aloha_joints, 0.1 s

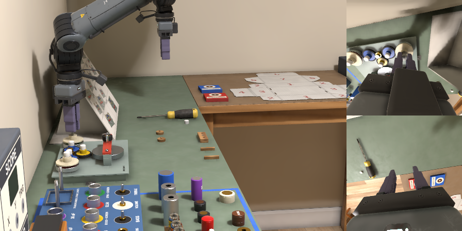R joints 38 57 -106 123 -43 -53 -45, 144 -229 182, 0 0 -100, 1 -100 0, 46. L joints 22 28 -39 59 -54 -45 58, 434 290 81, 0 0 -100, -34 -94 0, 14. Torso joints 719. Base. Camera 267 1793 526, -7 -96 -27, -100 8 -2
[0.378, 0.490, -0.683, 1.028, -0.937, -0.789, 1.010, 0.15, 0.656, 0.987, -1.849, 2.138, -0.748, -0.927, -0.779, 0.49, 0.719, 0.000, 0.000, 0.000]

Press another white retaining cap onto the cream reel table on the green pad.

[0.381, 0.483, -0.691, 1.007, -0.917, -0.779, 0.994, 0.00, 0.656, 0.987, -1.849, 2.138, -0.748, -0.927, -0.779, 0.49, 0.719, 0.000, 0.000, 0.000]
